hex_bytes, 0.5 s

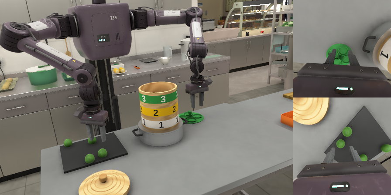R -250 480 908, 0 100 0, -94 0 34, 48. L 227 474 1183, 0 100 0, -91 -1 -42, 40. Base. Camera 584, -3 33 94, 100 8 0

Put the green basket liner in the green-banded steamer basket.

81D80B80C80B7FC80090C80C81A7FB8077FF800A386405E79C2
